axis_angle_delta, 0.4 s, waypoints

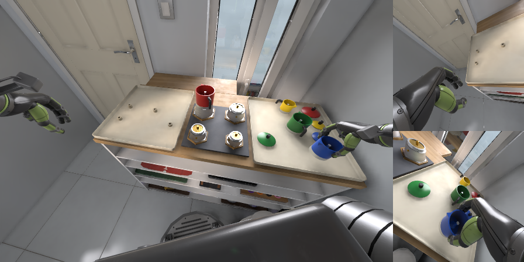R 251 -534 108, 0 -1 -100, 96 -29 0, 62, tips 15 9 124, 24 86 126, 6 86 125, -9 41 58, -21 40 53. L 444 333 205, 1 -1 -100, -99 -17 -1, 31, tips 16 -24 124, 23 -69 125, 6 -70 125, -10 -40 66, -21 -39 59. Base. Camera 94 -17 502, 62 -13 -77, -20 -98 0

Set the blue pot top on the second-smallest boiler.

right position: 3.2 5.5 1.0; rotation: 0.00 0.03 1.00 17.8; gripper: 4.9; thumb: 0.1 1.8 -0.1; index: -0.1 -0.9 0.0; middle: 0.0 -0.9 -0.1; ring: 0.0 0.0 -0.1; little: 0.0 0.1 -0.1
left position: 0.0 0.0 -0.1; rotation: -0.36 0.93 0.09 0.1; gripper: 3.1; thumb: 0.0 0.0 0.0; index: 0.0 0.0 0.0; middle: 0.0 0.0 0.0; ring: 0.0 0.0 0.0; little: 0.0 0.0 0.0
base: 0.0 0.0 0.0
